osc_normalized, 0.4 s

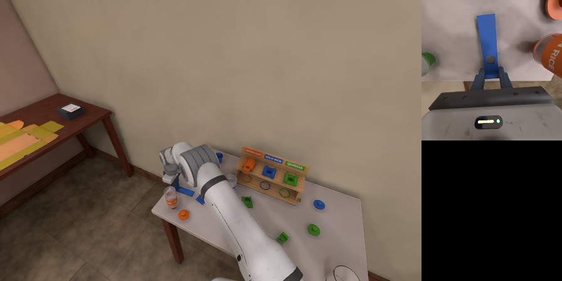R 571 465 18, -1 -1 -100, -98 19 1, 30. Base. Camera 7 166 856, 75 14 -65, 19 -98 0

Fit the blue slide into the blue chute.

[0.007, -0.056, 0.285, 0.001, 0.000, 0.042, 0.54, 0.000, 0.000, 0.000]
